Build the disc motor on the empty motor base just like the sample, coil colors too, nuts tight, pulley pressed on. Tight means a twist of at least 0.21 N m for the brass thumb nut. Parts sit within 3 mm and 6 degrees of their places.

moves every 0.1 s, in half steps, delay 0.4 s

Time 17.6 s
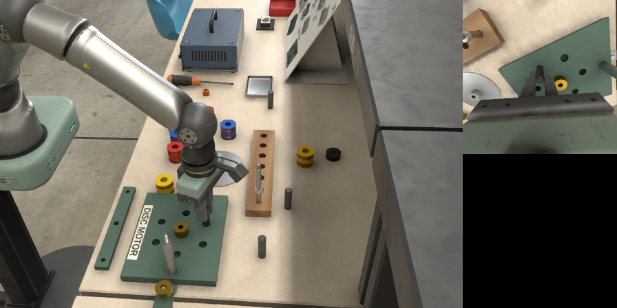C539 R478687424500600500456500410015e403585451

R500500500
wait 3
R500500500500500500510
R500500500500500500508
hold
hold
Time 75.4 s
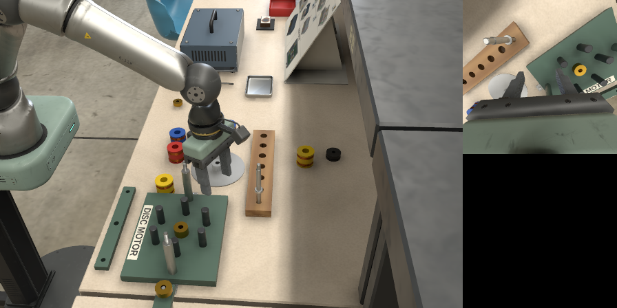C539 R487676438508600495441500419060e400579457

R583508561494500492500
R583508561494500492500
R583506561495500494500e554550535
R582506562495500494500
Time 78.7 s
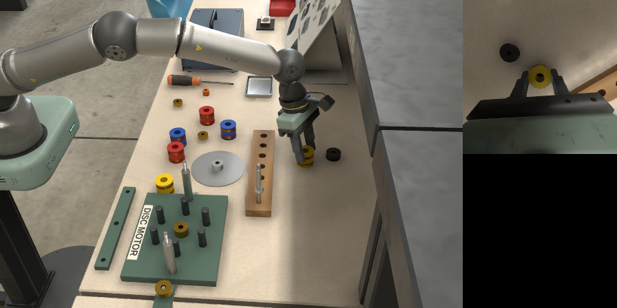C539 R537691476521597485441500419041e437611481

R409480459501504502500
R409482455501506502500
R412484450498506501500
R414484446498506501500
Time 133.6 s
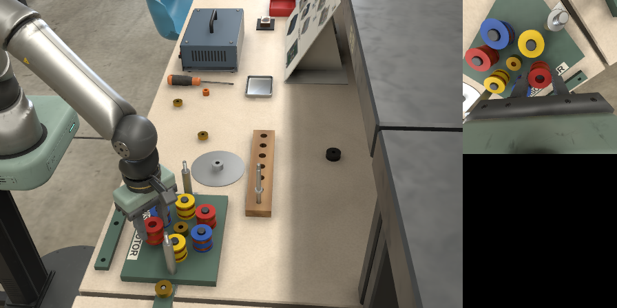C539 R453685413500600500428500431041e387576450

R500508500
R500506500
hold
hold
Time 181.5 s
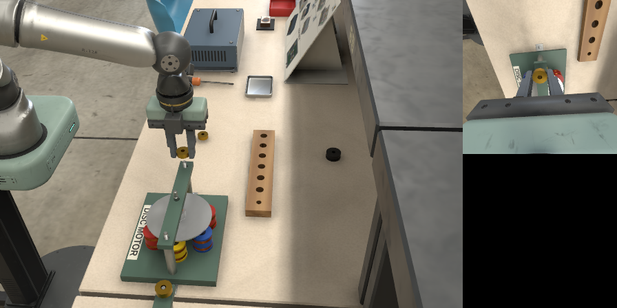C539 R468662443500600500599500489027e381581439

hold
hold
R500504500
R500508500
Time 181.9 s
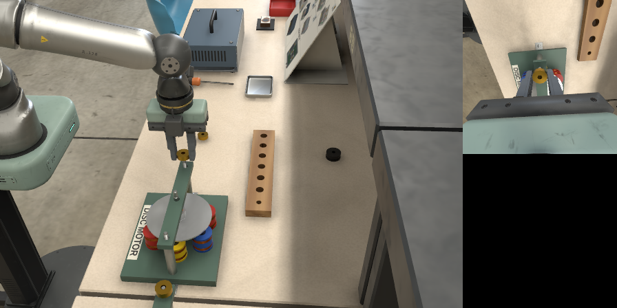C539 R468663443500600500600500490027e381581439

R500510500
R500510500
R500510500
R500510500
R500508500
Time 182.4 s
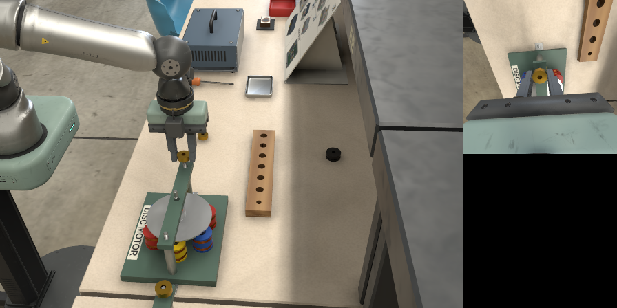C539 R468664443500600500599500490027e381581439

R500508500
hold
R500502500
hold
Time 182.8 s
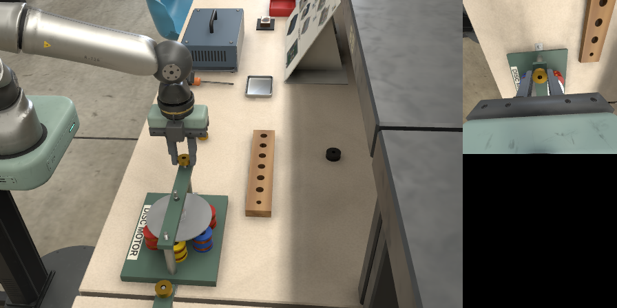C539 R468666443500600500599500490027e381582439

hold
R500502500500536500500
R500502500500572500500
R500502500500592500500e505480528
R500502500500600500500
R500502500500604500500
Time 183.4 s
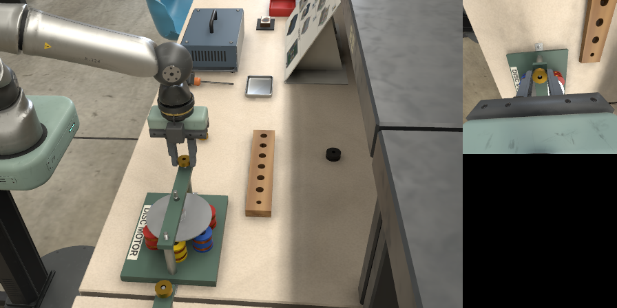C539 R468667443500600500599500486027e382582438

R500502500500606500500
R500502500500604500500e509482530
R500502500500604500500
R500502500500604500500
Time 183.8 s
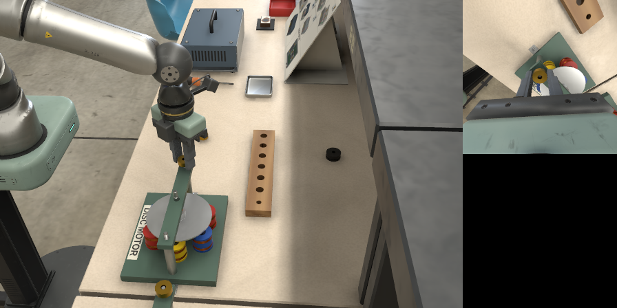C539 R468667443500600500566500425027e383577445

R502502499500604500500
R502502499500606500500e510490527
R502502499500606500500
R502502499500604500500
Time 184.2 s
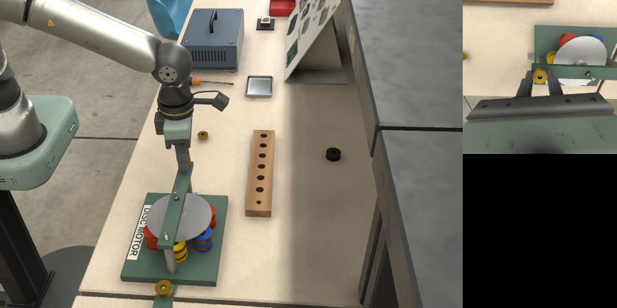C539 R468667443500600500491500400027e385573452

R500502497500604500500
R500502497499606498500e508494521
R500502497500606500500
R499502498500604500500
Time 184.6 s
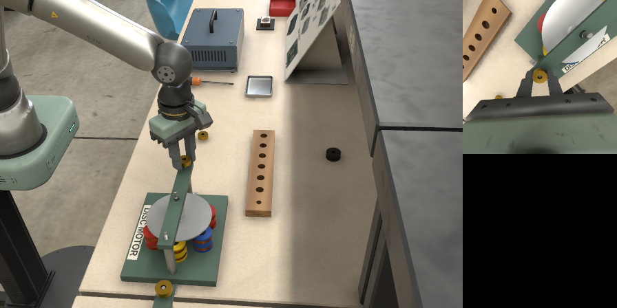C539 R468667443500600500422500437027e388570459

R499502498499604498500
R499502498500606500500
R499502498498606501500e510498517
R499502498498604501500
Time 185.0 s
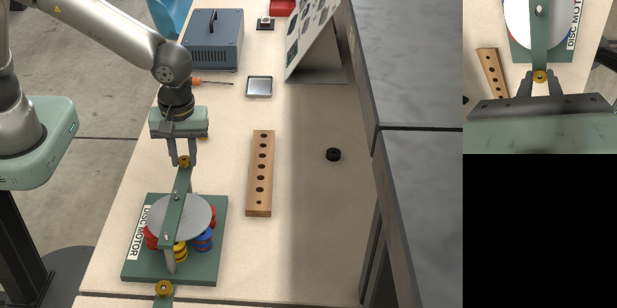C539 R468667443500600500401500513027e390569465

R499502498500600500500
R499502498500584500500
R499502498500562500500
R499502498500532500500
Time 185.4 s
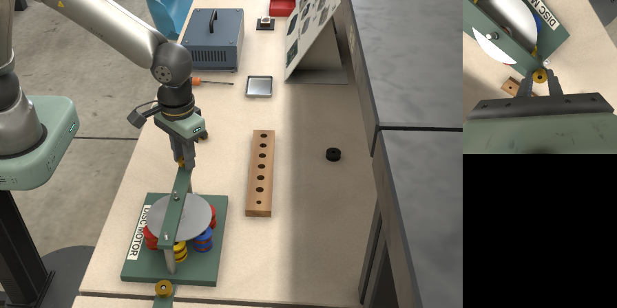C539 R468667443500600500440500580027e392568470

R499502498500510500500
hold
hold
R497500500500498500510
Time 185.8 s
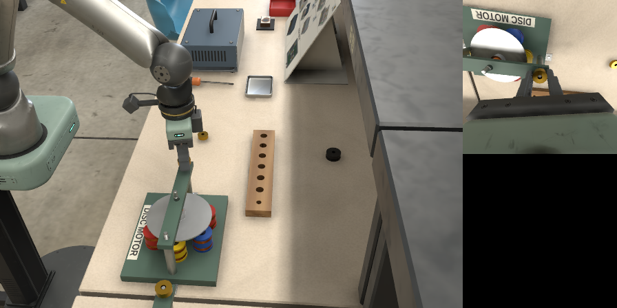C539 R468667443500600500492500600027e394567474

R498500501500492500508
R501498502500460500500
R501498502500424500500
R499500498500406500500e490502475
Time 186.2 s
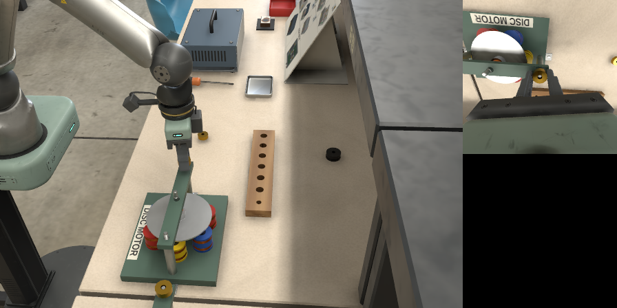C539 R468667443500600500495500600027e394567474

R500500500500402500500
R502500499500400500500
R501500502500398500500
R500500500500400500500
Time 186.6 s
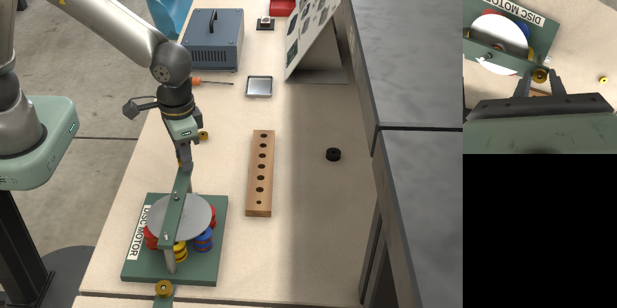C539 R468667443500600500457500590035e393567473

R500500500500400500500e489506474
R500500500500400500500
R499500498500400500500
R500502500500398500500
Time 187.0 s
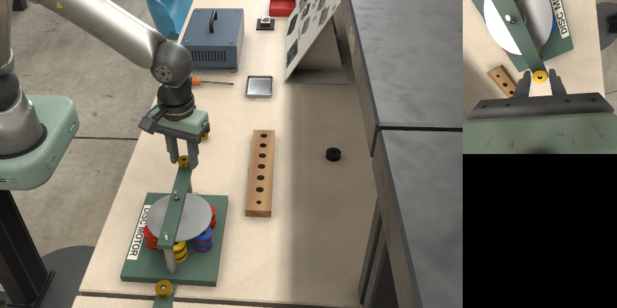C539 R468667443500600500406500535035e391568468

R500502500500400500500e491510470
R500500500500400500500
R500500500500400500500
R501500502500400500500
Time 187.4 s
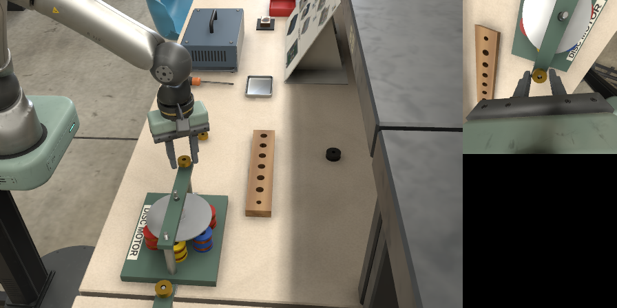C539 R468667443500600500409500459035e389569463

R500500500500400500500e489514468
R500500500500398500500
R500500500500398500500
R500500500500400500500e491518467
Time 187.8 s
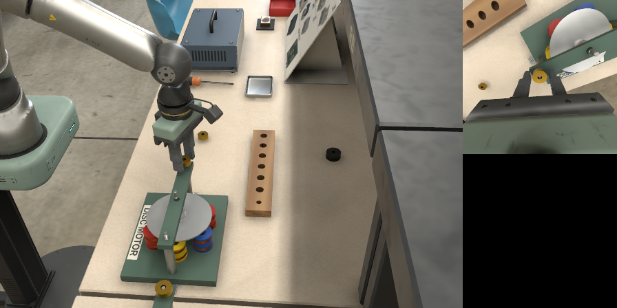C539 R468667443500600500463500407035e387571457

R499500498498400501500
R500500500500400500500e490522465
R501500502500400500500
R499502498500400500500
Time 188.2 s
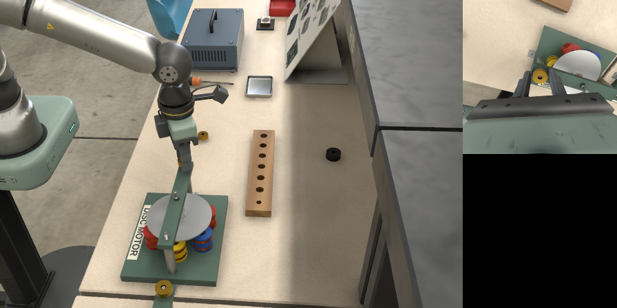C539 R468667443500600500539500408035e385574450

R500502500500400500500e490528463
R501500502500400500500
R500500500500404500500
R500500500500424500500e495526472
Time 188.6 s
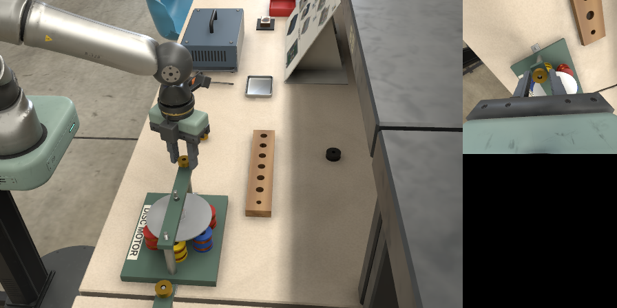C539 R468667443500600500592500461035e383579443

R500500500500450500500
R500500500500476500500
hold
hold
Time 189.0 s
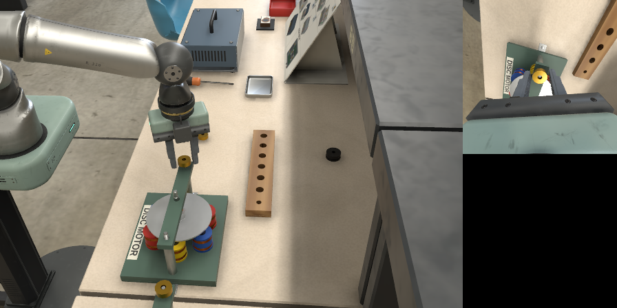C539 R468667443500600500595500533035e381585435

R500500500500500500484
hold
hold
hold
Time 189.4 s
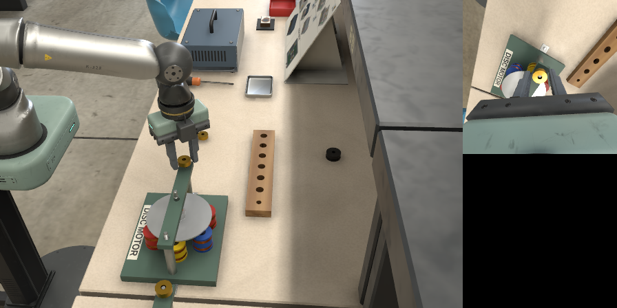C539 R468667443500600500588500548035e381587433

R500500500500506500500
R500500500500536500500
R500500500500568500500
R500500500500588500500
R500500500500596500500e504474529
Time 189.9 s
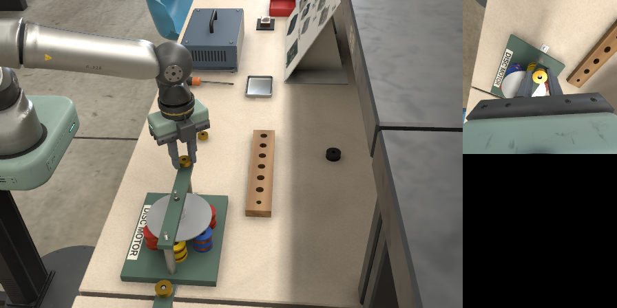C539 R468667443500600500588500548026e381587433

R500500500500600500500
R500500500500602500500
R500500500500602500504
R500500500500602500500e508480531
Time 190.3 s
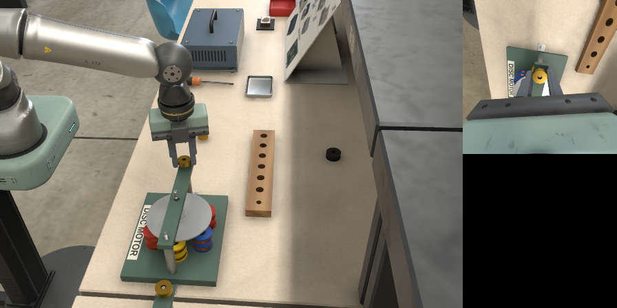C539 R468667443500600500600500505026e381583437

R500500500500600500500
R500500500500600500500
R500500500500602500500
R500500500500602500500e510486527
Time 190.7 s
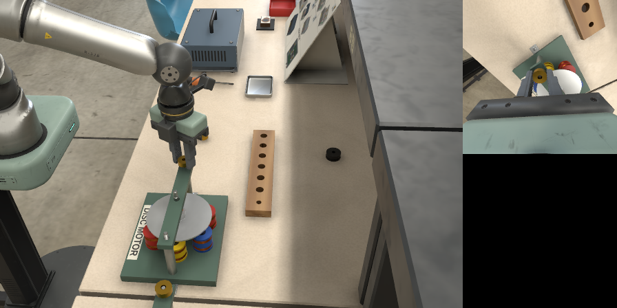C539 R468667443500600500575500433025e383577445

R500500500500602500500
R500500500500602500500
R500500500500602500500
R500500500500600500500
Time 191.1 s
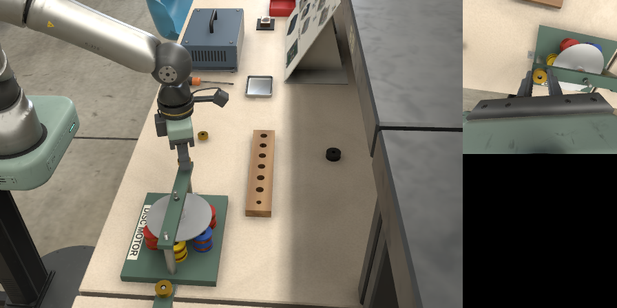C539 R468667443501600500506500400025e385573453

R500500500500600500500e508494521
R500500500502602499500
R500500500502602499500
R500500500500602500500
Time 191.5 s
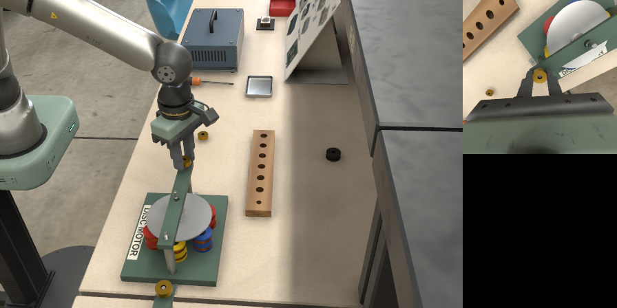C539 R468667443500600500434500425025e388570459

R500500500500602500500
R500500500500602500500e507496517
R500500500500600500500
R500500500500600500500
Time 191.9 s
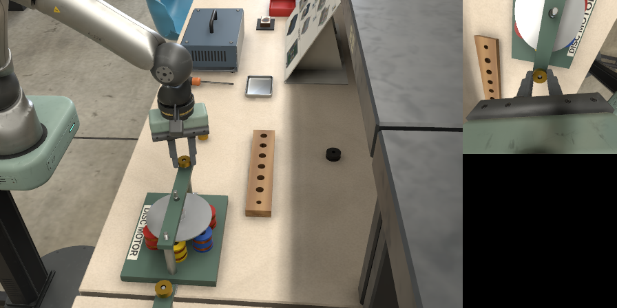C539 R468667443500600500400500492025e390569464

R500500500500602500500
R500500500500598500500
R500500500500582500500
R500500500500560500500e502500506
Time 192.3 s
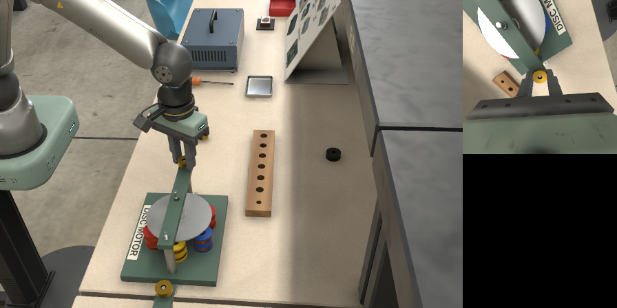C539 R468667443500600500424500564025e392568469

R500500500500532500500
R500500500500510500500
hold
hold
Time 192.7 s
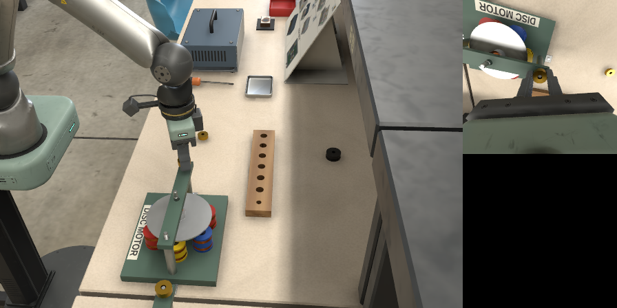C539 R468667443500600500485500599025e394567474

R500500500500500500510
hold
hold
hold
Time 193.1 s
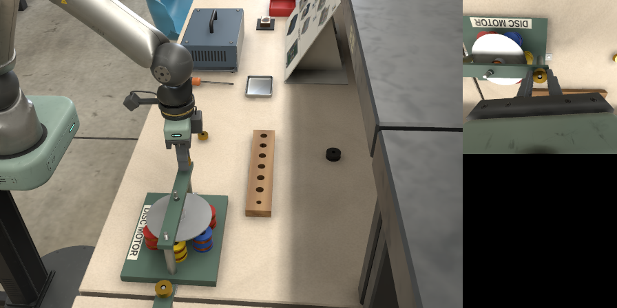C539 R468667443500600500499500600025e394567474

R500500500500480500500
R500500500500442500500
R500500500500412500500
R500500500500398500500
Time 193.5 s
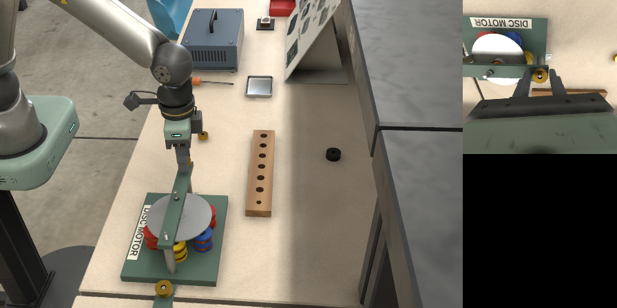C539 R468667443500600500499500600035e394567474

R500500500500394500500e489504474
R500502500500392500500
R499502498500392500500
R498500501500392500500
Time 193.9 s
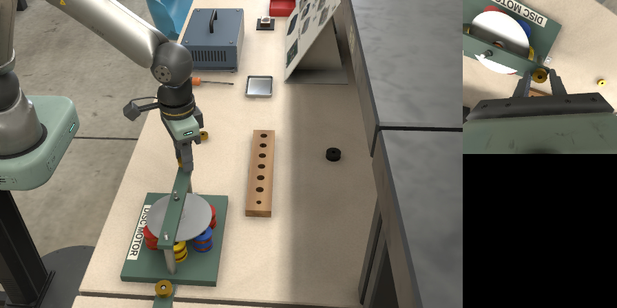C539 R468667443500600500452500588035e393567472

R500498500500392500500
R500500500500392500500e491508470
R500500500500392500500
R499500498500392500500
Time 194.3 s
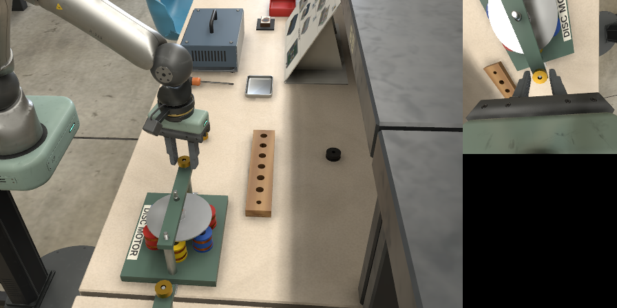C539 R468667443500600500403500524035e391568467

R501500502500392500500
R501500502500392500500e490514465
R500500500500392500500
R499500498500392500500
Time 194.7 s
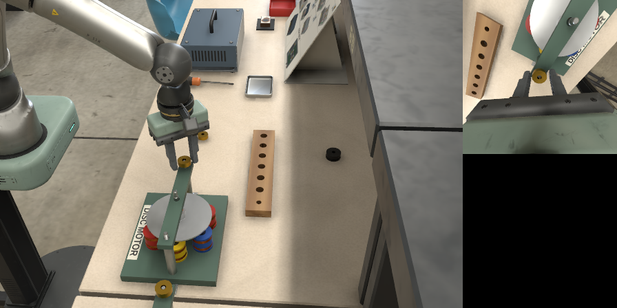C539 R468667443501600500417500445035e388569462

R500500500498392501500
R500500500500392500500e490520463
R500502500500392500500
R500502500500392500500
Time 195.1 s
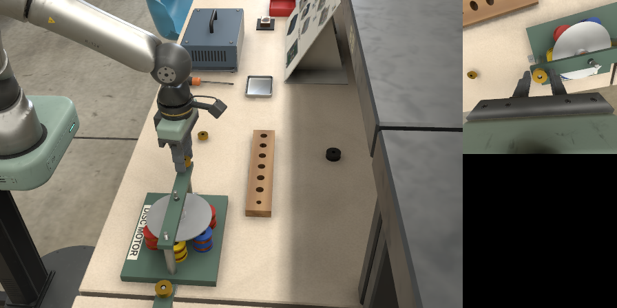C539 R468667443501600500485500401035e386572455

R501500502500392500500e492526461
R500500500500392500500
R499500498500392500500
R501500502500390500500e492532461
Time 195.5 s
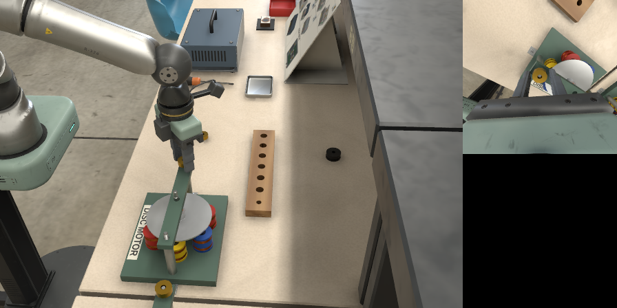C539 R468667443500600500563500422035e384576447

R500500500500392500500
R499502498500392500500
R501500502500408500500e497532468
R502500499500436500500
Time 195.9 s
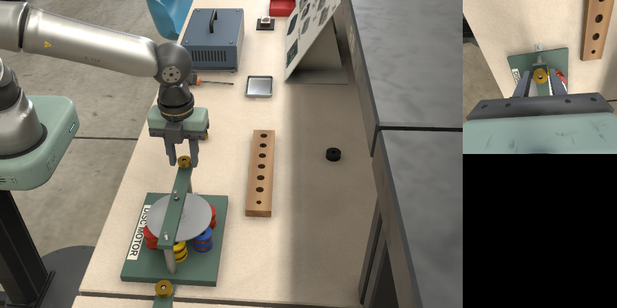C539 R468667443500600500600500494035e382581439

R500500500500462500500
hold
hold
R500500500500500500500
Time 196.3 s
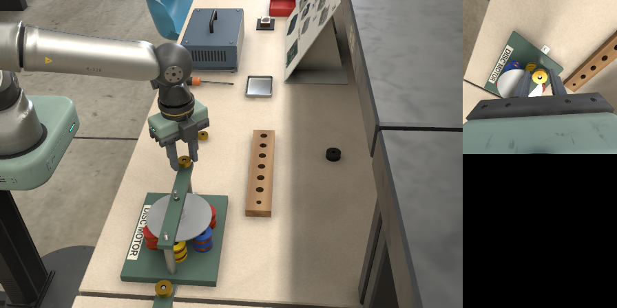C539 R468667443500600500578500563035e381589432

R500500500500500500484
hold
hold
hold
R500500500500518500500
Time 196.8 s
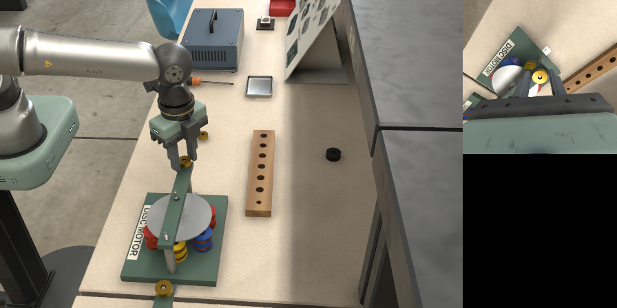C539 R468667443500600500570500571035e380590430

R500500500500552500494
R500502500500580500500
R500502500500598500500e504472529
R500502500500606500500
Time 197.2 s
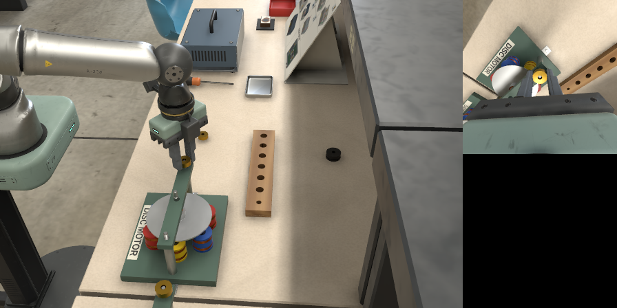C539 R468667443500600500570500571025e380590430

R500502500500608500500
R499502498500608500500e507472534
R499502498500608500500
R499502498500608500500
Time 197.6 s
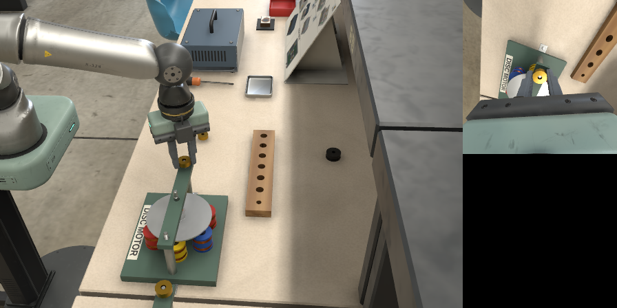C539 R468667443500600500597500524025e381585435

R499502498500608500500e510478535
R499502498500608500500
R499502498500608500500
R497502500501608502500
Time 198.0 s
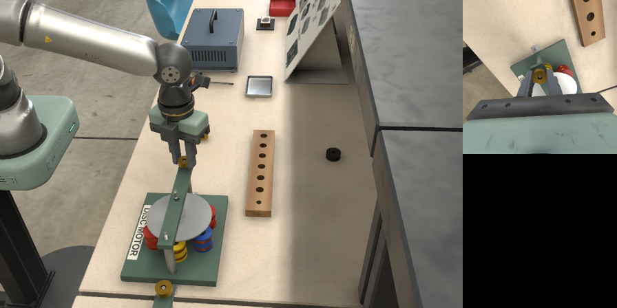C539 R468667443500600500583500445025e383578443

R498502501501608502500e511488529
R498502501501608502500
R498502501501608502500
R498502501501608502500
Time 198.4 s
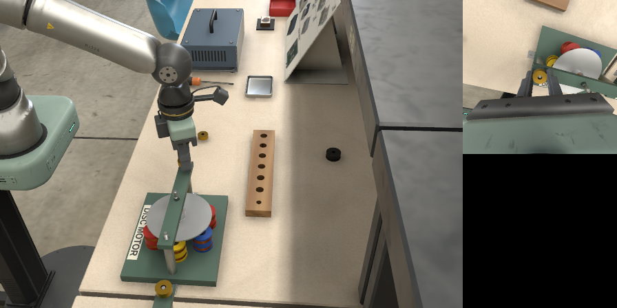C539 R468667443501600500515500401025e385573452

R498502501500608500500e509492523
R498502501500606500500
R498502501501606502500
R498502501500608500500
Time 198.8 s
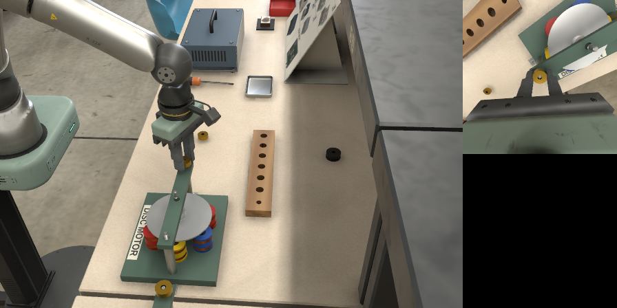C539 R468667443500600500437500422025e387570459

R498502501500608500500
R500502503502608499500e508498519
R501502502502608499500
R501502502500608500500
